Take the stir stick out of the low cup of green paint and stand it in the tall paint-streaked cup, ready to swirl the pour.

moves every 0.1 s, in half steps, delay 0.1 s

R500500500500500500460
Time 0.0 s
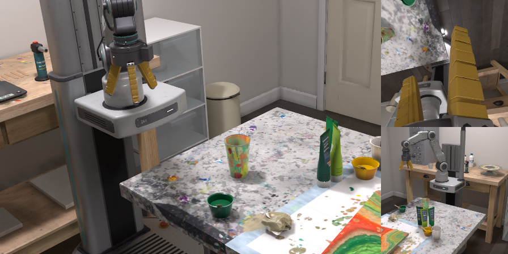C525 R449632590500600500426500433101e435553652

R508506493500500500460
R522512482500502500460
R543524468500504500460
R563536453500504500460
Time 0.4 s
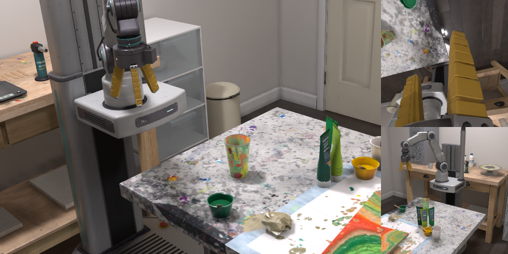C525 R454635586500600500425500434085e438555648

R573544446500506500460
R574548444500508500460
R573550446498510499460
R573554446498510499500
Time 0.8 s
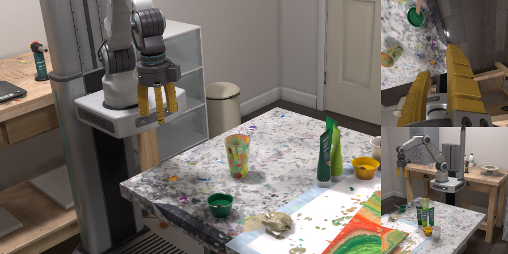C525 R470645574500600500421500439051e447565634

R570558446498510499500
R568560449498512499500
R564564451498514499500
R561570454498514499500
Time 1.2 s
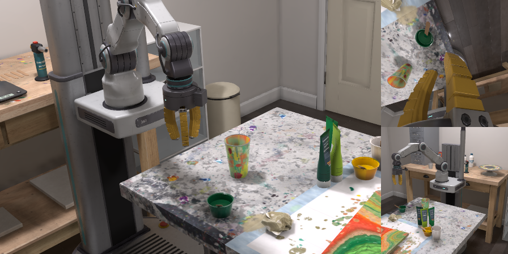C525 R485658563500600500416500446030e458581621

R557576456498516499500
R551582461498516499500
R542584466498514499500
R534584473498510499500
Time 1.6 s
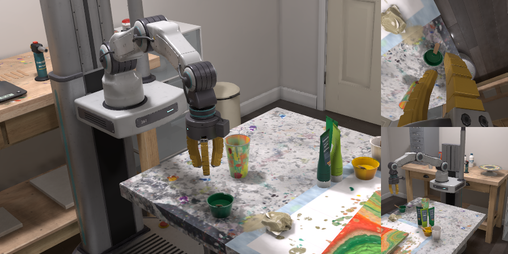C525 R496676555500600500410500456030e466603612

R522570482497506498500
R510548490
R504522495498500499500
R501508498
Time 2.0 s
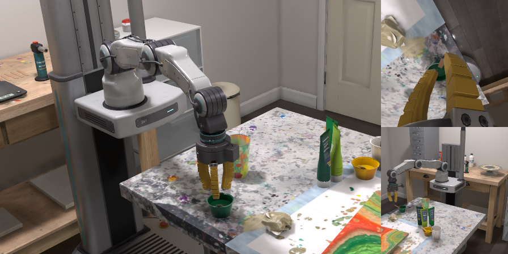C525 R500687552500600499409500458030e468614610

hold
hold
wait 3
R497498500
hold
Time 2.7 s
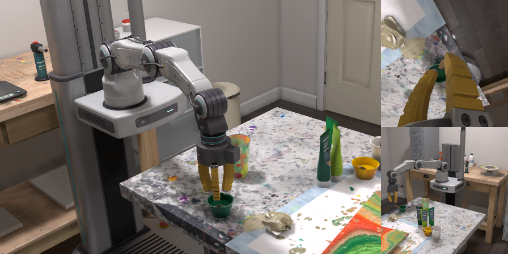C525 R500687552500600499409500458030e468614610

hold
R498504499
R500522500
R500542500
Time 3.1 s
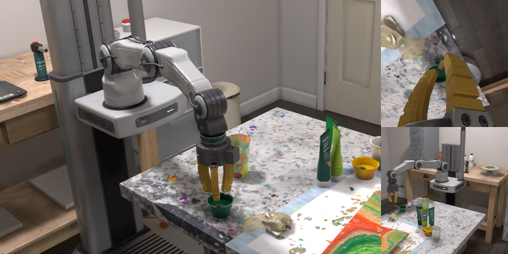C525 R500689552500600499409500458030e468616610

R502548501498500499500
R502542501
R500532500
R500522500
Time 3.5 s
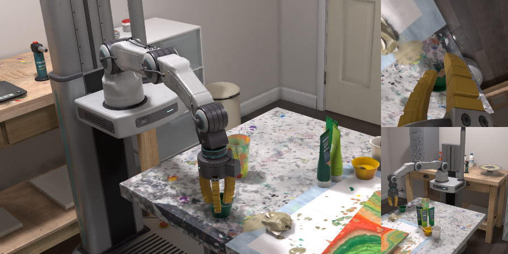C525 R500698552501600499409500458030e469620609

hold
R499502502
hold
R498500499500500500483
hold
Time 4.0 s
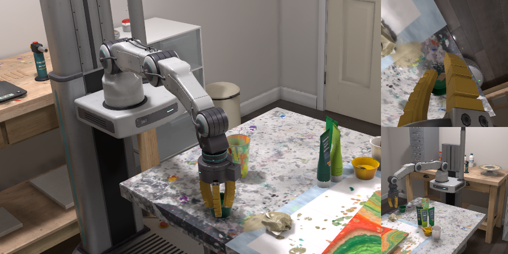C525 R500700552501600499409500458030e469621609

hold
R499498502
hold
hold
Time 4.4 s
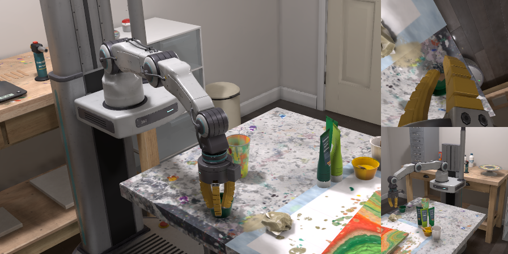C525 R500700552501600499409500458018e469621609

hold
R500500500500500500495
hold
hold
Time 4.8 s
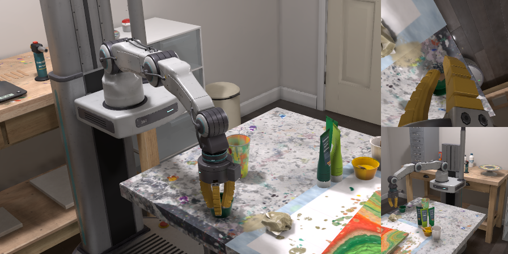C525 R500700552501600499409500458018e469621609

hold
hold
hold
R497480500
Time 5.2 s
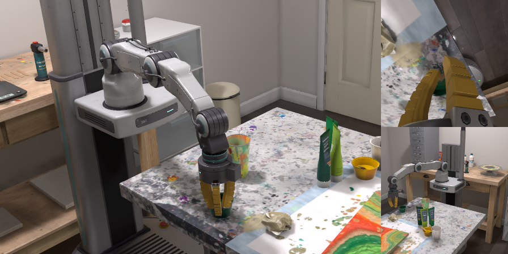C525 R500700552501600499409500458018e469621609

R498458499498500499500
R502428501492494497500
R506408505485488493500
R512396517480480490500
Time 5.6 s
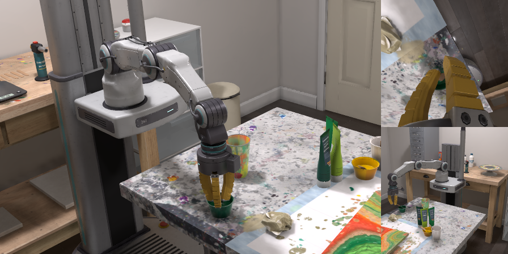C525 R500688552503600495411500455017e468606612

R515402530477476490500
R521412542477474490500
R522426550476472491500
R526438558476472491500
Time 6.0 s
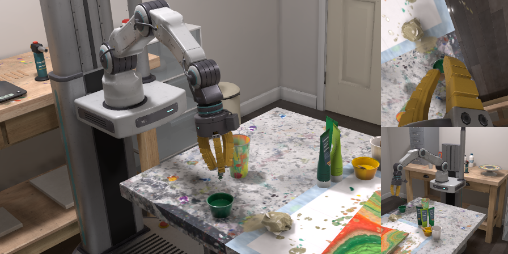C525 R505666560515596476422497437017e464580626

R526446564478472493500
R527456569478472493500
R526464571478472493500
R526470574478470493500
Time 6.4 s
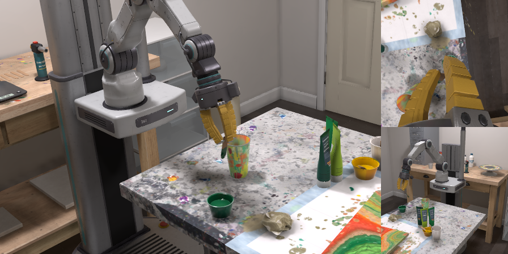C525 R510657573525590466435490425017e460565641

R526476577478470493500
R525482578479472491500
R526484581479472491500
R524490583479470491500
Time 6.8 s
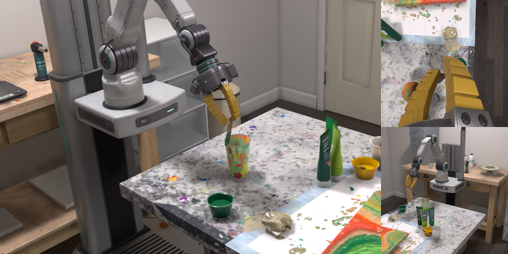C525 R515652589539582458451479415018e457558653

R523496584479470491500
R523502587479470491500
R522508586482470491500
R517514569486478492500
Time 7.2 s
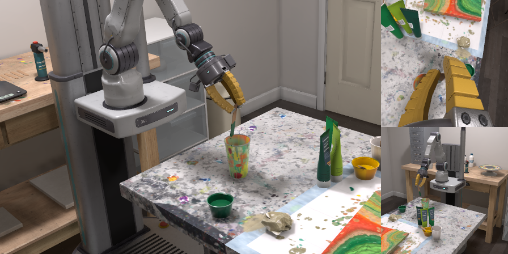C525 R520651608554571455470467411018e456555661

R514516547494486495500
R509512525498492499500
hold
hold
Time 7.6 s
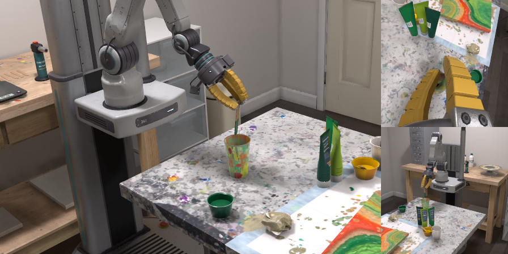C525 R522654616560567457477463410018e458555662

hold
hold
hold
R500500497498500499500
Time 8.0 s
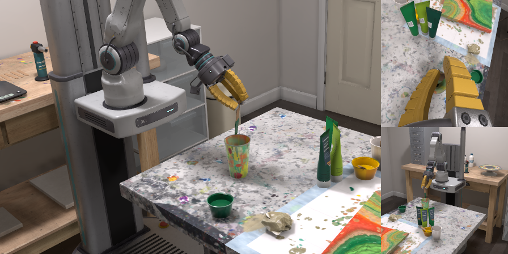C525 R522654616560568457477463410018e458555662

R501500496
hold
hold
hold
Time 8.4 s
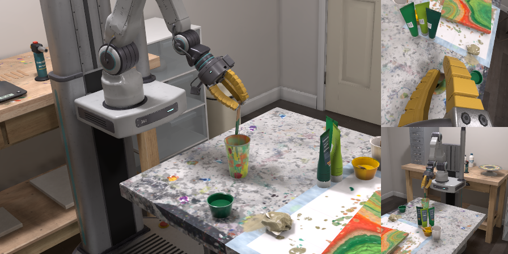C525 R523654616560567457477463410018e459555661

R498522499
R498546499
R500568497
R498578499
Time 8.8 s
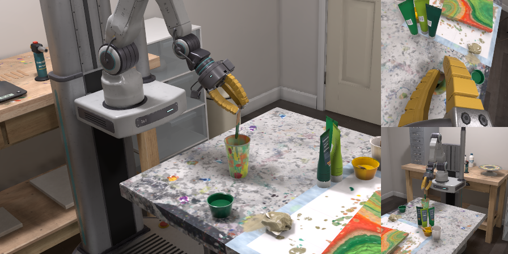C525 R523660616560567457477463410018e466560656

R498578499
R498570499
R498558499
R498544499
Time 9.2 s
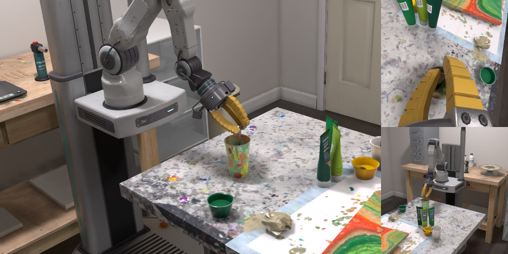C525 R522677616560567457477463410018e477572648

R498528499
R498518499
hold
R498502499
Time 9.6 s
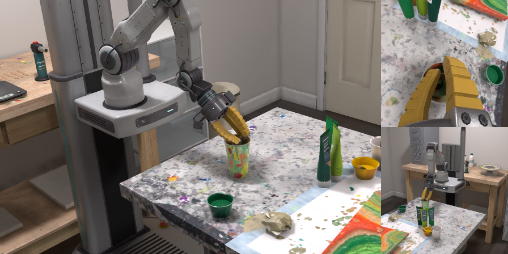C525 R522683616560567457477463410018e480576646

hold
hold
R498500499500500500510
R500500500500500500505
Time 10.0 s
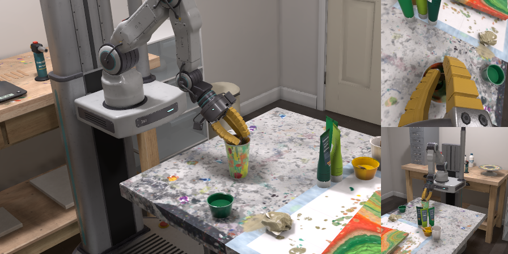C525 R522683616560567457477463410018e480576646

hold
hold
R498494499
R497476500
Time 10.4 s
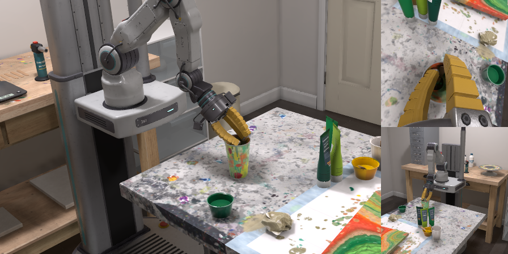C525 R522683616560567457477463410024e480575646

R493454502500500500532
R488430506
R483416509
R475412516
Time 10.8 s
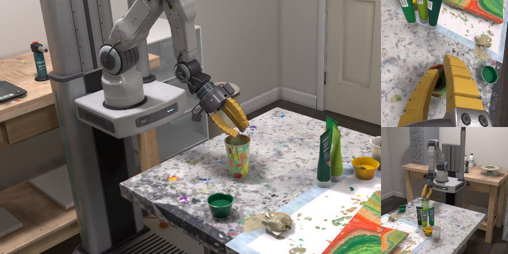C525 R521671617560567457477462410026e469563654

R472422519
R476442514
R484466508
R493486502
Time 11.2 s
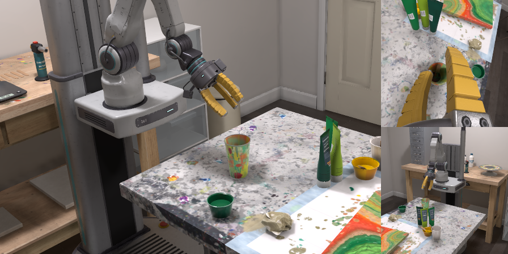C525 R516656621560567457477462410057e456554663

hold
hold
hold
hold
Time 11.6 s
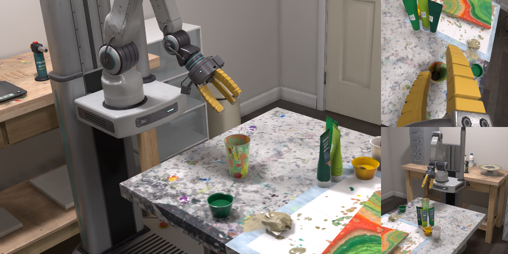C525 R515655621560567457477462410057e456554663

hold
hold
hold
hold
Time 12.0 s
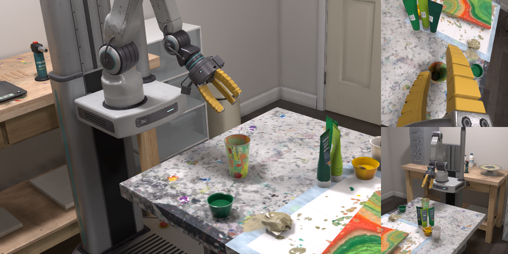C525 R515655621560567457477462410057e456554663

hold
hold
hold
hold
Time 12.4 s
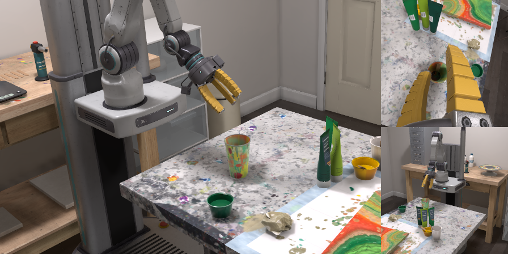C525 R515655621560567457477462410057e456554663

hold
hold
hold
hold
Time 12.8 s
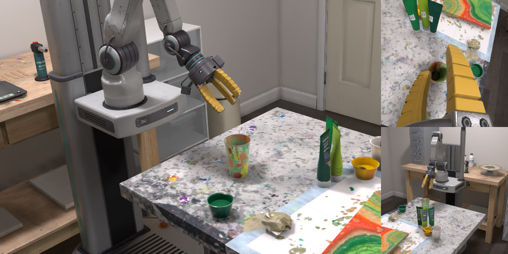C525 R515655621560567457477462410057e456554663

done
